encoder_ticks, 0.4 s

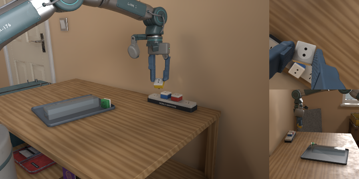R joints 28 54 53 -5 77 -31, 645 -353 918, -10 -3 -99, -7 100 -3, 37. Torso joints 106. Base. Camera -248 -686 1152, 87 41 -28, 43 -90 -2
2370,2663,2648,1997,2924,1691,37,106,0,0,2048

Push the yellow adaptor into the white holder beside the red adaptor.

2349,2719,2563,1832,2919,1422,27,106,0,0,2048
